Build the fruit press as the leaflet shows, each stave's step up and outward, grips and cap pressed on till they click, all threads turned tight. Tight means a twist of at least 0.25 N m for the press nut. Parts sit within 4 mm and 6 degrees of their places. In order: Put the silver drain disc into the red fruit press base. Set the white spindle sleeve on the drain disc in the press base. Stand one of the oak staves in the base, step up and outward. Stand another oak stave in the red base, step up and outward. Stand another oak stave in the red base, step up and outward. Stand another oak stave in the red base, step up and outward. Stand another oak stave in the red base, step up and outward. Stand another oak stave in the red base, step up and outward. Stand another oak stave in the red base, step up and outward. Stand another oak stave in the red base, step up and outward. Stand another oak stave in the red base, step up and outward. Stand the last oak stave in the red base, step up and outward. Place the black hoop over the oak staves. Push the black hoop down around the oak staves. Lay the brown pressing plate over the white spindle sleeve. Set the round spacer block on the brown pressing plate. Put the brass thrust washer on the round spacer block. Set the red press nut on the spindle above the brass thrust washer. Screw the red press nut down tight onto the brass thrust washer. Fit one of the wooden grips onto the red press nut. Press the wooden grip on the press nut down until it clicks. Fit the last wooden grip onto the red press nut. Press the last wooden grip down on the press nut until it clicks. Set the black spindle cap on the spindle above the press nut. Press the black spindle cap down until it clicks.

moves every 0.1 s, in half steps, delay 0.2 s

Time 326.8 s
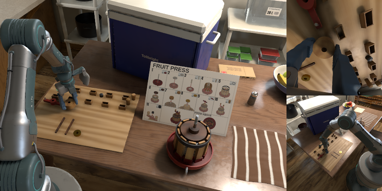C542 R414723486507600505580491559054e411589420

R597430449497522501500
R603436446498524499500
R606442445498524499500
R607444444498526499500
R609448443498526499500
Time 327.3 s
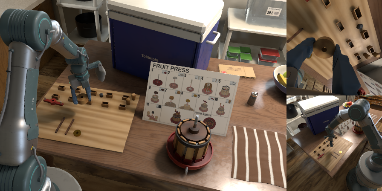C542 R435707476506600503589493545053e422576406

R611450442498526499500
R610452442498526499500
R610454442498526499500
R610454442499526498500
R613456441498526498500
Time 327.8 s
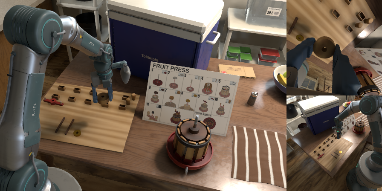C542 R466692461506600501598494521053e433569392

R613458443498526498500
R612460442498526500500
R613460441498528498490
R612462441500528498490
R613464441500526498490
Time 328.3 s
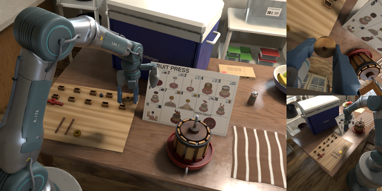C542 R496682446505600499600495497051e442567382

R612464441498526498500
R612466440497526496500
R612468440497528496500
R613470440500528498500
R613470439499526498500
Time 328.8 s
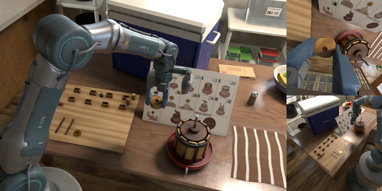C542 R525673431506600497596494473051e454569377

R610474440499526496500
R601482446498524496500
R586488454499522498500
R563498466499516498500
R540504477499510498500
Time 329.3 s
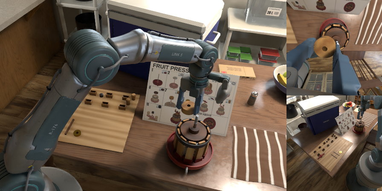C542 R554667416505600496587493451051e469577374

R516504488
hold
R496498498501500497500
R497498499
hold
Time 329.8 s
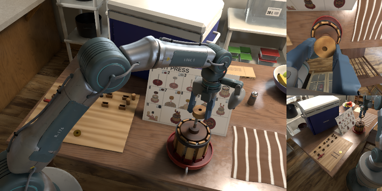C542 R562668412506600495584492446051e475582373

R499496498
hold
hold
R496494498
hold
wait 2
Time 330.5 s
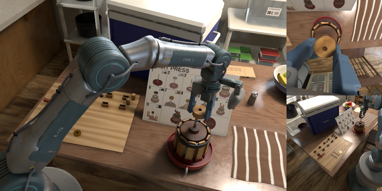C542 R562668413507600495584492446051e475581373

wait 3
R493506497
R491514494501500497500
R492518495
R496514498
R496514498500500500500
hold
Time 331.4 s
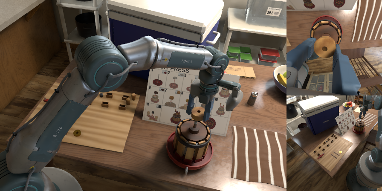C542 R561670412508600495584491446051e474580373

hold
R496502498
R496494498
R496492498
hold
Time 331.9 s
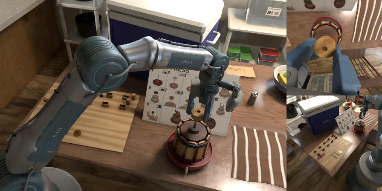C542 R561670412507600496584492446051e474580373

hold
hold
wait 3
R499498498501500502500
hold
R498504497
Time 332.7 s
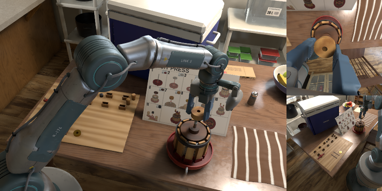C542 R561670412508600495584491446051e474580373

R498506497
R498508497
R499512498498500501500
hold
hold
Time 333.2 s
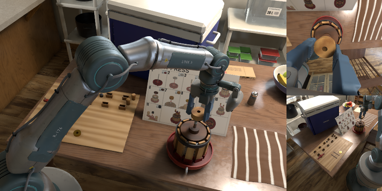C542 R561670412507600496584492446051e475581373

R498502497
R498492497
hold
hold
R496494498
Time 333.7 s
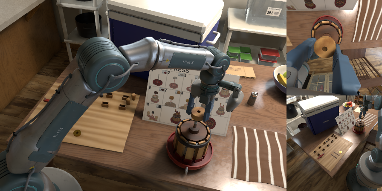C542 R561670412506600495584493446051e475581373

hold
hold
R499496498
hold
R498502501
R497506502
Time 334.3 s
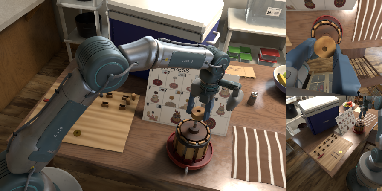C542 R561670412506600495584492446051e475581373

R498510501
R497510499
R499512498
hold
hold
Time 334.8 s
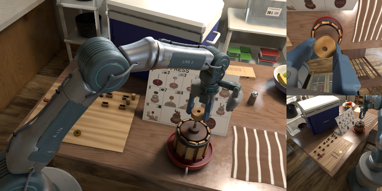C542 R561670413506600496584493446051e475581373

R499502498
R499492498
R497490499
hold
hold
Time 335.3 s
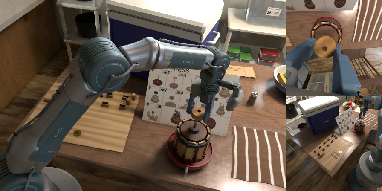C542 R561670413506600495584492446051e475581373

R498496497
hold
hold
R495502496
R493506493
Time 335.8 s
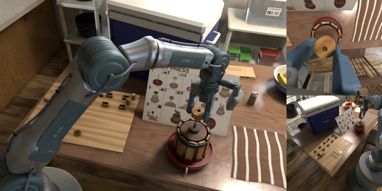C542 R561670413506600495584492446051e475581373

R496508493
R498510494
hold
hold
hold
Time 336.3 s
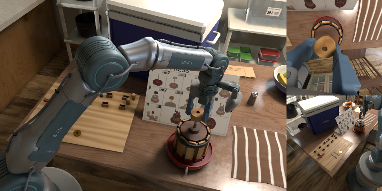C542 R560672412506600496584492446051e475581373

R497512495
R497528495
R498540494
R498540494
R497536495
R497526495
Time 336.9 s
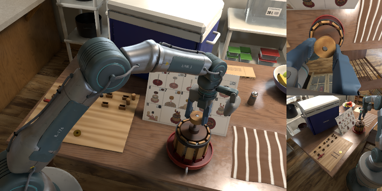C542 R560677412506600496584492446051e476582374

R497514495
hold
hold
R498504497
R497502499
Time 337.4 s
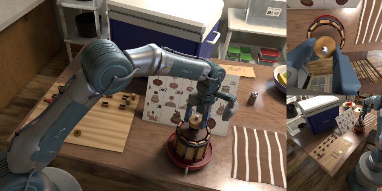C542 R560682412506600497584493446051e477583374

R496502498
R493502497
R494502494
R495502492
R496502491
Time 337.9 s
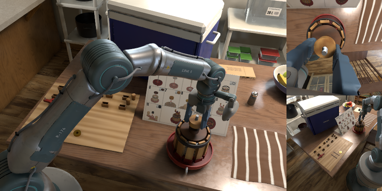C542 R560682412506600496584492446051e477583374

R498502489
R502502492
R501502494
R502502496
R501502497
R498504497
R497508495
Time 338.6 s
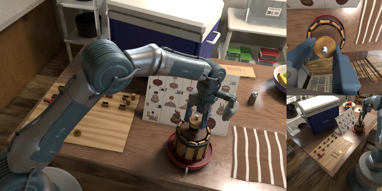C542 R560682412506600496584493446051e477584374

hold
hold
R494504494
R491502494
R493502490
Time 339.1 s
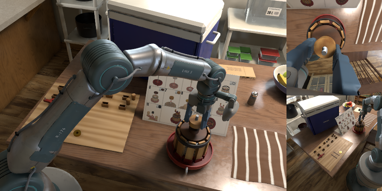C542 R560682412506600496584493446051e477583374

R495502489
R499502488
R502502492
R503502493
R503502498
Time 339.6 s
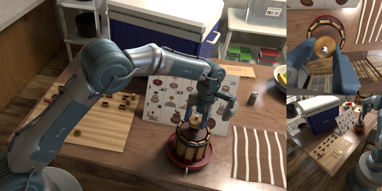C542 R560682412506600496583493445051e477583374

R500502500
R498502501
R494502499
R493502497
R495504496
